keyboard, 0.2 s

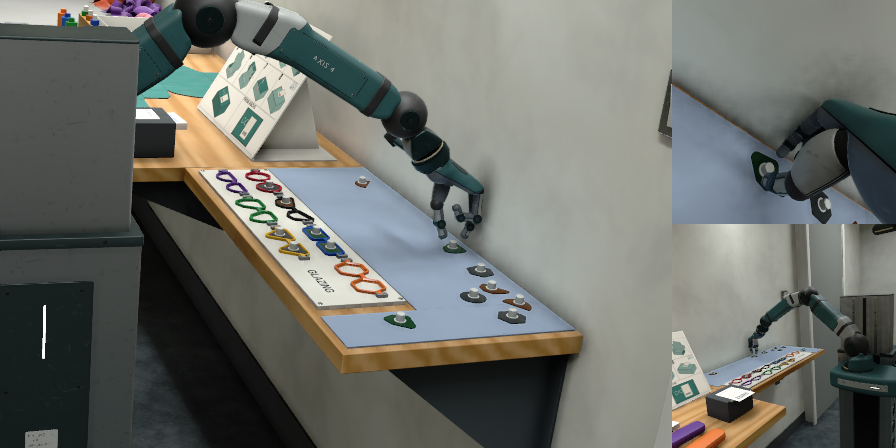R 271 619 1804, 4 100 1, 97 -4 22, 12, tips 15 28 125, 15 66 126, 6 44 74. Base. Camera 653, 4 33 94, 99 -11 0

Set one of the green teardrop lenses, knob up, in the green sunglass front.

> d1 f8 w1 x1
